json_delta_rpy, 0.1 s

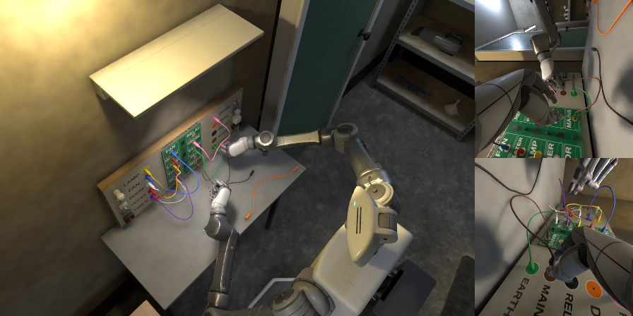R 780 -179 122, 87 1 -49, -1 100 0, 0, tips 16 37 134, 18 59 136, 7 49 67, -11 47 60. L 657 -4 122, 88 -20 -42, -1 90 -44, 9, tips 16 -33 134, 16 -69 135, 7 -47 80, -11 -44 71. Base. Camera 113 529 1492, 35 -43 -83, -72 -69 6

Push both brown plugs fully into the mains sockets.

{"right": {"position": {"x": 0.1, "y": 0.4, "z": 0.0}}, "left": {"position": {"x": -9.0, "y": 18.9, "z": 7.8}, "rotation": {"roll": 0.9, "pitch": -0.1, "yaw": 0.0}, "grip": 0.08}}
